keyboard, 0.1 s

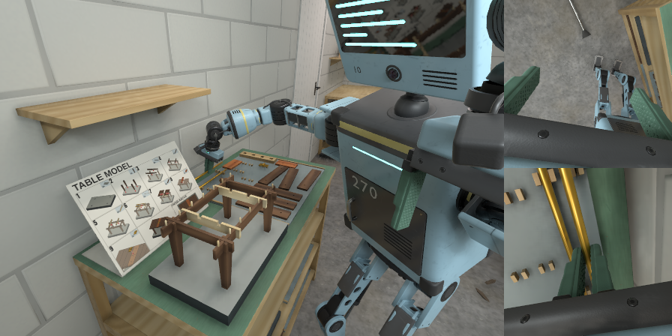R -203 554 1138, -20 97 10, -86 -23 45, 9. L 200 181 195, 0 100 0, -40 0 92, 110. Base. Camera 621, 1 43 90, 100 -1 0

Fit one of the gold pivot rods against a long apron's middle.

R> d13 r15 s13 x9
